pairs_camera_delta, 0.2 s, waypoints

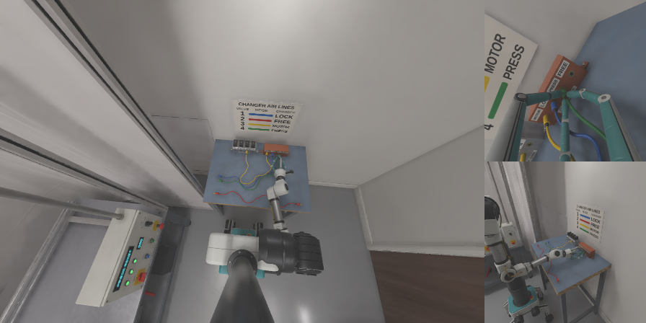R 281 -27 1249, 9 -70 71, -3 71 70, 10, tips 0 -14 199, 9 5 199, -9 5 199. Base. Camera 1150, 0 -45 -89

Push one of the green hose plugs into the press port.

position x=+1 y=-12 z=+4 rotation rx=-0.4 ry=+0.0 rz=-0.1 grip=-10 thumb thumb_x=+0 thumb_y=+0 thumb_z=+0 index index_x=-6 index_y=-4 index_z=-1 middle middle_x=+6 middle_y=-3 middle_z=-2 | base forward=+0 left=+0 turn_left=+0.0
